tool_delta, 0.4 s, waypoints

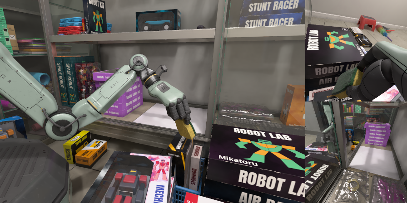R 109 248 602, 36 93 11, 52 -10 -85, 21, tips 19 28 149, 20 84 151, 8 52 87, -14 49 77. Camera 613, 0 29 96, 100 0 0

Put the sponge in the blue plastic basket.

R481541506506502533485t500506499i501493499m500500500r500500501
